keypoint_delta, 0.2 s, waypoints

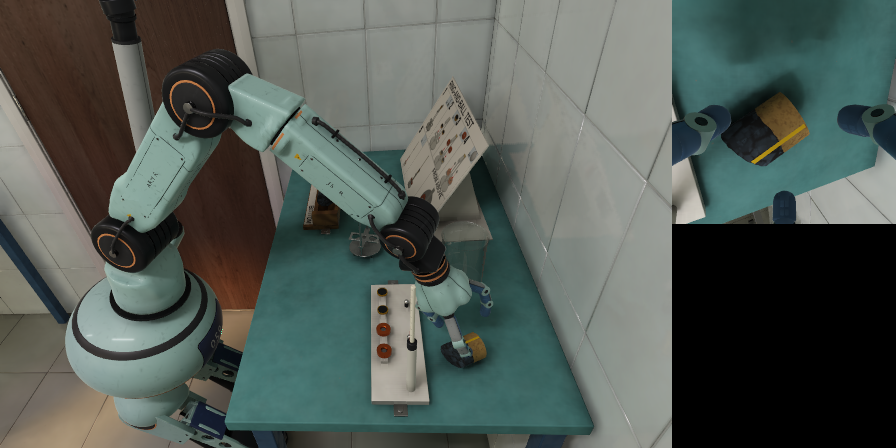R 169 644 506, 39 92 -2, 75 -32 -58, 80, tips 0 -48 146, 42 24 146, -41 24 146. Base. Camera 1545, -6 61 79, 100 9 0

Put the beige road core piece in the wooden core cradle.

R508525501506499497498501501t500500500i500500500m500500500 B500500500
